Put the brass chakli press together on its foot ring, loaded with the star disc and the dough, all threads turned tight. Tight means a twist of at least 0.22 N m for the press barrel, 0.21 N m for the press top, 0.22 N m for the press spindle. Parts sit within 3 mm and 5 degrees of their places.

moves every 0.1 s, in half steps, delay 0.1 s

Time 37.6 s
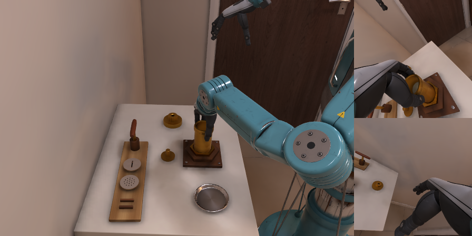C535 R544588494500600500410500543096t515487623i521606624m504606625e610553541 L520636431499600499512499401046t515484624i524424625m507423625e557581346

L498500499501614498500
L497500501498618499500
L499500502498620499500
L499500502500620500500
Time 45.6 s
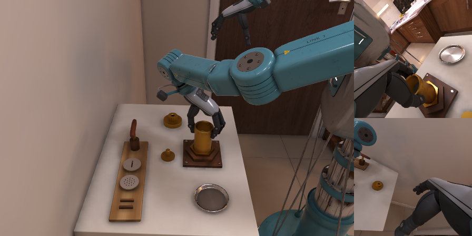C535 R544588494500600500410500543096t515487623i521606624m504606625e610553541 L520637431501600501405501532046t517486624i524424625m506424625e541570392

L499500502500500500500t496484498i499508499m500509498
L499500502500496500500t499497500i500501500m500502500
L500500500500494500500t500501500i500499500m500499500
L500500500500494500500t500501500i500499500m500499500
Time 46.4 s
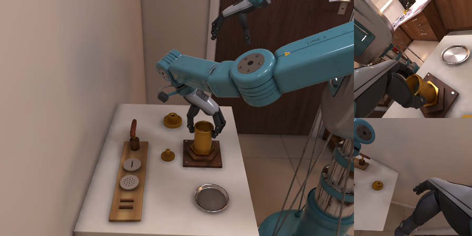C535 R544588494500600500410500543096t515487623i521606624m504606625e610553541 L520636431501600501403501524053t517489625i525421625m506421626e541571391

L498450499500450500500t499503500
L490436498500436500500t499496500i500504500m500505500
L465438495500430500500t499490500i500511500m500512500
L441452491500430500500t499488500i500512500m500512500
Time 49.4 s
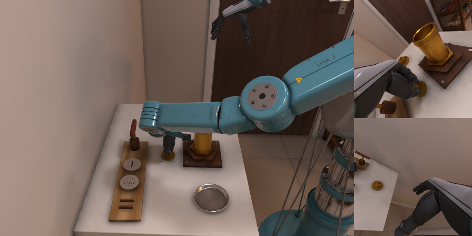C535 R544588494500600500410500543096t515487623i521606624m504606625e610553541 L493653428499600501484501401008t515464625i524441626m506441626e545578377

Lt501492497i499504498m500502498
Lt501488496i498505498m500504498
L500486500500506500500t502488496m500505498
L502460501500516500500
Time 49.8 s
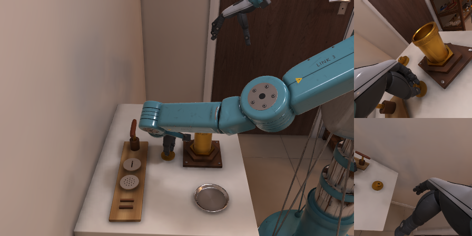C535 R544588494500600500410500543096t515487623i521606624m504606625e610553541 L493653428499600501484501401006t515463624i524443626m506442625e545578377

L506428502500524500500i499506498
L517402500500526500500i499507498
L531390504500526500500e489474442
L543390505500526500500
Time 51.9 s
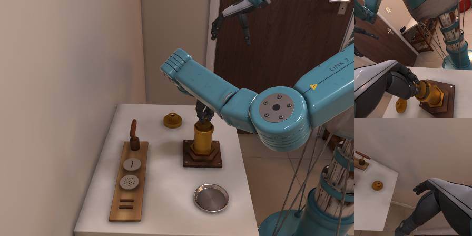C535 R544588494500600500410500543096t515487623i521606624m504606625e610554541 L519624431500600501437501423005t515462624i525443626m507441625e545574359

L500512500
L500512500
L500510500
L500510500
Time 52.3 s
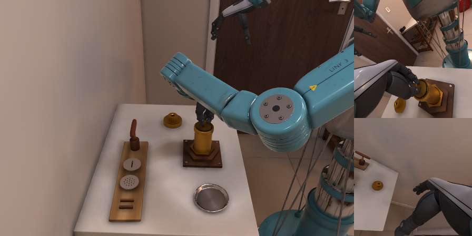C535 R544588494500600500410500543096t515487623i521606624m504606625e610554541 L519627431500600501436501423005t515462624i525443626m507442625e546575360

L500512500
L500512500
L500510500
L500508500
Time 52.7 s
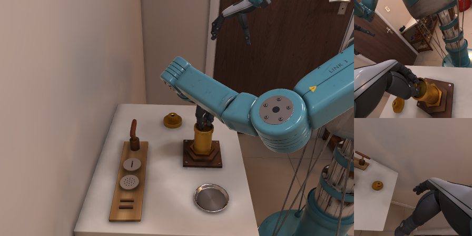C535 R544588494500600500410500543096t515487623i521606624m504606625e610554541 L519629431500600501437501423005t515462624i525443626m507442625e546576360

hold
L500502500
hold
Lt503490497i498507497m499506497
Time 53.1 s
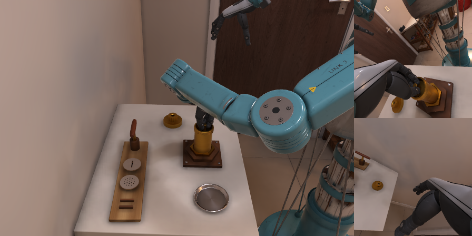C535 R544588494500600500410500543096t515487623i521606624m504606625e610554541 L519631431500600501437501423005t515462624i525443626m507441625e546577360

hold
Lt502492498i498505498m500504498
L500500500500496500500t500497499i500502500m500501500
L500500500500494500500t499500500i500499501m501499501
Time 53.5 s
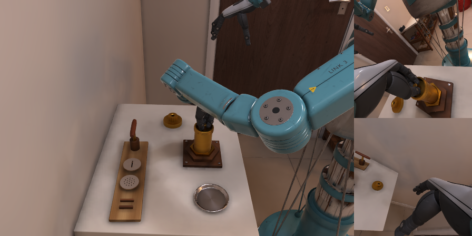C535 R544588494500600500410500543096t515487623i521606624m504606625e610554541 L519631431500600501437501423005t516463625i524443626m506442625e546577360

L500498500500492500500t499501499i500499500m500498500
L500496500500490500500t500501500i500498500m500497500
L497478507500480500500t500502500i500498500m500497500
L491462518500468500500t500502500i500497500e498486484
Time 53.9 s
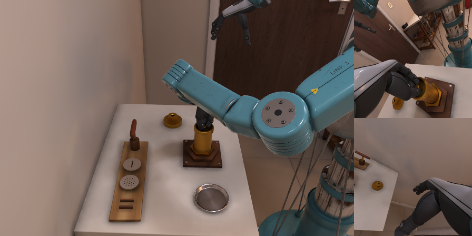C535 R544588494500600500410500543096t515487623i521606624m504606625e610554541 L519630431500600501442501418009t515465624i525441626m506440625e547577359

L470468553500448500500t500507500i500493499m500493500e493492508
L450488585500432500500t500512500i499488499m500488500
L442510606500426500500t500515500i499486499m500486500
L440526610500424500500m500491500
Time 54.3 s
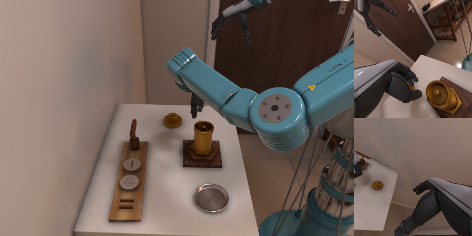C535 R544589494500600500410500543096t515487623i521606624m504606625e610554541 L512625444500600500478500402027t515473625i524432625m507430625e545576361

L441542608501424503500i500495500
L443554602501426503500
L450564590501432503500
L459570574501442503500
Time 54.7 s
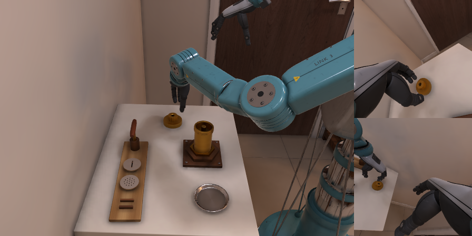C535 R544588494500600500410500543096t515487623i521606624m504606625e609553541 L500634465500600500531500405042t515482624i524424625m507424625e546579380

L475562546499460502500
L488548523499476502500
L495528507499488502500
L499512502
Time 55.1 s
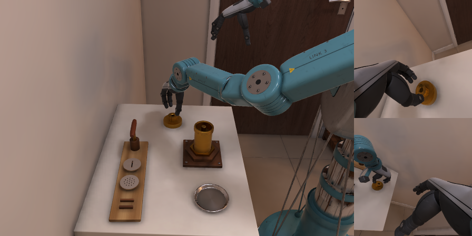C535 R544588494500600500410500543096t515487623i521606624m504606625e609553541 L496646474500600500554500416042t515482624i524424625m507424625e549581396

hold
hold
hold
L501506498
L501514498
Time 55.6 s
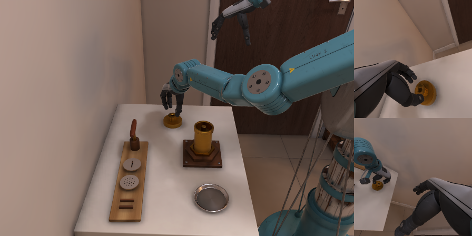C535 R544588494500600500410500543096t515487623i521606624m504606625e610554541 L496646474499600500555500416042t515482624i524424625m507424625e550581397

L501522498
L500526500t500496500i500503500m500503500
L500522500t500490500i500508500m500509500
L500516500t500487500i500512500m500512500
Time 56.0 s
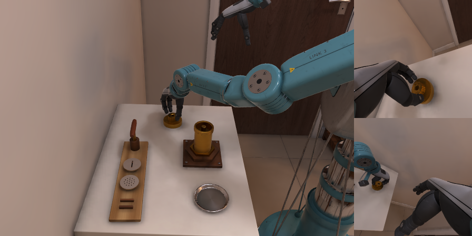C535 R544588494500600500410500543096t515487623i521606624m504606625e610554541 L496651474500600500555500416039t515480624i524426625m507425625e551582399

L500510500t500498500i500503500m500503500
Lt501494498i499501499m500501498
L500506500t502482494i499505498m499505497
Lt504471489i498512496m499511495
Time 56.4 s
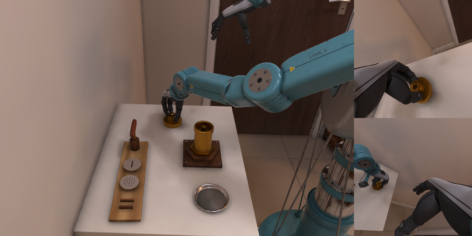C535 R544588494500600500410500543096t515487623i521606624m504606625e610554541 L496652473499600500555500416027t515474624i523431625m507432625e552582400

Lt503473490i499513496m499512496
Lt503473491i498515496m500513496
hold
Lt503473490
hold
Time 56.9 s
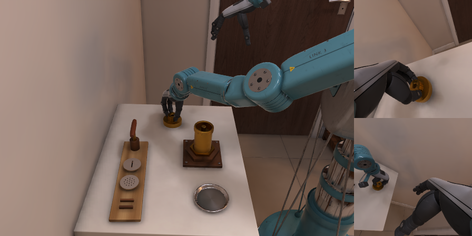C535 R544588494500600500410500543096t515487623i521606624m504606625e610554541 L496653474499600500555500416024t515471624i523431625m506433625e552582400

L503490497500492500500
L506466491500478500500
L513438479500468500500
L523416460500464500500
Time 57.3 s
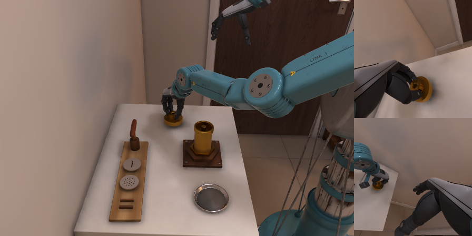C535 R544589494500600500410500543096t515487623i521606624m504606625e610554541 L497648472499600500563500422024t515471624i523431625m506433625e552583397

L532412442500464500500
L536414433502464501500
L541420426500464500500
L544426423498464499500e507504434
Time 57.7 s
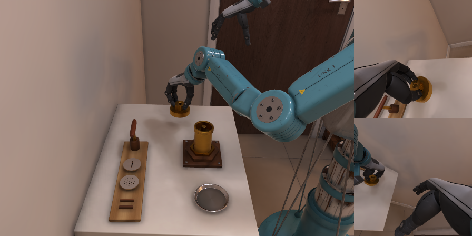C535 R544588494500600500410500543096t515487623i521606624m504606625e610554541 L503631460499600500581501441024t515471624i523431625m506433625e553588381

L548432420498464499500
L549440416498464499500
L548458414499464497500
L548486414499464497500
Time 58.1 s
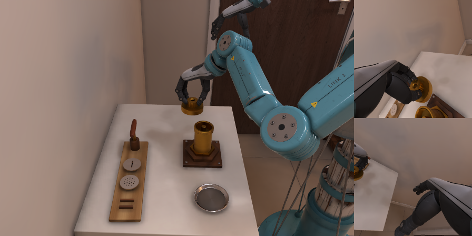C535 R544588494500600500410500543096t515487623i521606624m504606625e610554541 L513617443498600500593501464024t515471624i523431625m506433625e555589367

L541512430499468497500
L523530460498476499500
L508532486498486499500t502474490
hold
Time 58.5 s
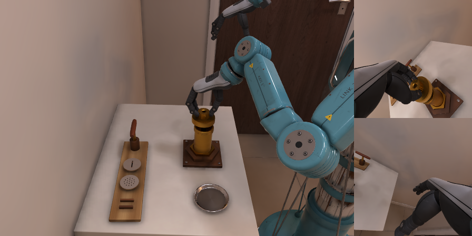C535 R544588494500600500410500543096t515487623i521606624m504606625e610554541 L520620431499600499599501484024t515471624i523431625m506433625e561592358

L502506501500498500500
hold
hold
hold
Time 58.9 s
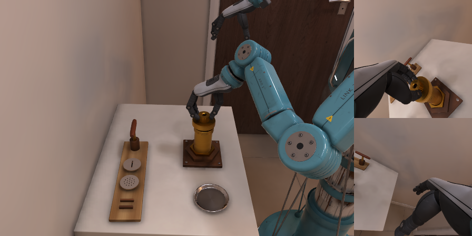C535 R544588494500600500410500543096t515487623i521606624m504606625e610553541 L520622431499600499599501485024t515471624i523431625m506433625e562593359

L500502500
L503506499
L503510497
L502510496
L501510498
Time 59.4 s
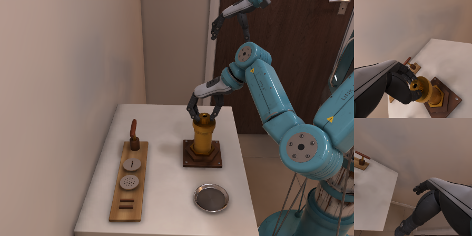C535 R544588494500600500410500543096t515487623i521606624m504606625e610553541 L520623431499600499599501485024t515471624i523431625m506433625e563593358

L500510500
L502510501
L500508500
hold
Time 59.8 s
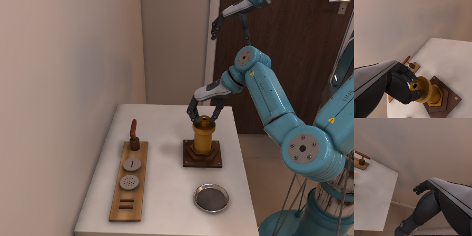C535 R544588494500600500410500543096t515487623i521606624m504606625e610553541 L520625431499600499599501485024t515471624i523431625m506433625e564593358

L500498500
hold
hold
hold
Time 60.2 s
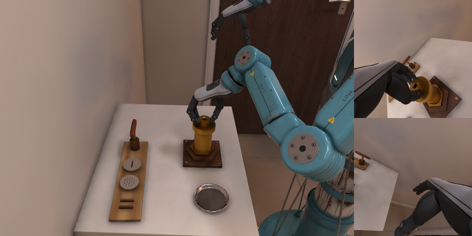C535 R544588494500600500410500543096t515487623i521606624m504606625e610554541 L520625431499600499599501485024t515471624i523431625m506433625e564593358

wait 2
L500500500500528500500
L498502499500558500500
L498502499501590498500
L498502499499610497500
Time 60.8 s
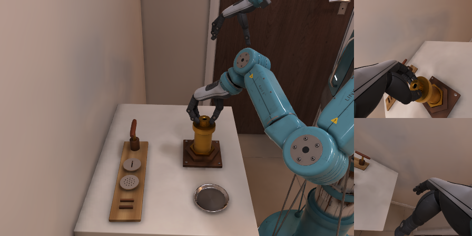C535 R544588494500600500410500543096t515487623i521606624m504606625e610553541 L520625430499600499594501466024t515471624i523432625m506433625e563590352

L498502499500614500500e461422441
L498502499503608499500e455422467
L498502499501602498500e446422489
L498502499501598498500e447440513
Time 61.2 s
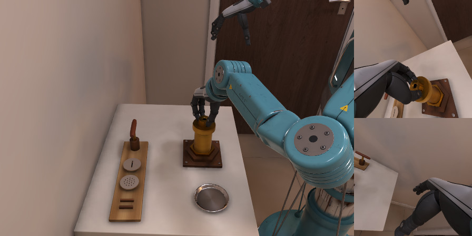C535 R544588494500600500410500543096t515487623i521606624m504606625e610553541 L520625430499600500543500410024t515471624i523432625m506433625e555575341

L497502501500596500500
L497502501500602500500t501474490i499516495
L497502501500610500500
L498502504498618499500
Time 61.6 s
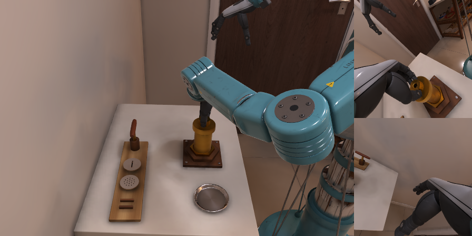C535 R544588494500600500410500543096t515487623i521606624m504606625e609554541 L519626430499600501475500403023t516471624i524432625m506433625e546568347

L498502504498624499500
L500502504498626499500e462478625
L501502503498626499500
L501500503498626499500
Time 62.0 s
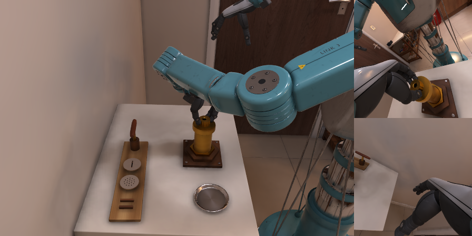C535 R544588494500600500410500543096t515487623i521606624m504606625e609554541 L519626431500600502410501456023t515471624i525432625m506433625e538567369

L501502503497624501500t500478492i498513496m500510496
L501502503497602501500t500491498i499505499m500505499e497472576
L501500503497572501500t500501500i500499500m499500500
L503500499497530501500m500499500
